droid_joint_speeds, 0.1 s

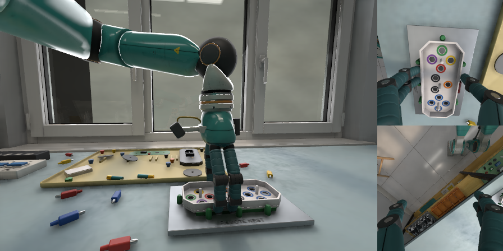R joints 137 102 -72 134 122 -100 -25, 347 -270 237, 0 0 -100, 0 100 0, 126, tips 0 -75 146, 12 74 147, -12 74 147. L joints 118 73 -89 129 -91 74 121, 418 161 35, 2 -2 -100, 77 64 0, 78, tips 0 49 146, 12 -46 147, -12 -46 147. Torso joints 318. Base. Head 34 6. Camera 163 52 182, 82 56 -10, 56 -83 0

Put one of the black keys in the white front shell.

[0.00, 0.00, 0.00, 0.00, 0.00, 0.00, 0.00, 0.00, 0.000, 0.000, 0.000, 0.000, 0.000, 0.000, 0.000, 0.000, 0.000, 0.00, 0.00, 0.00, 0.00, 0.00, 0.00, 0.00, 0.34, 0.000, 0.000, 0.000, 0.000, -0.011, 0.001, 0.000, 0.000, 0.000, 0.000, 0.000, 0.000, 0.00, 0.00, 0.00]
